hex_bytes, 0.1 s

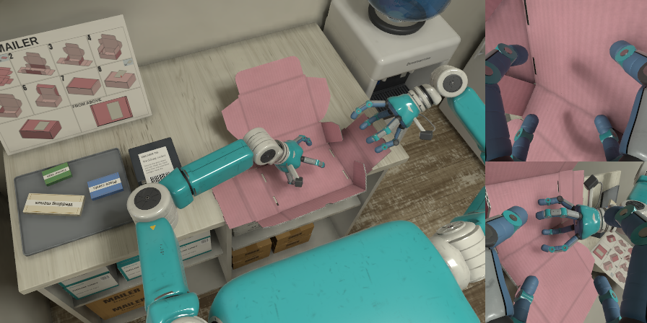R 330 851 614, -77 56 -30, -62 -58 53, 93, tips 0 -53 123, 53 0 124, 0 53 123, -53 0 123. L 195 999 616, 62 74 26, -21 48 -85, 97, tips 0 58 123, 53 0 123, 0 -53 123, -54 0 123. Base. Camera 1901, 2 85 52, 100 -2 0

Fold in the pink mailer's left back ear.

7B287890488E77780343B8008008008008008008008008008008008007AD82E6EE88083079C2978007F080880080080080080080080B80080C800800800
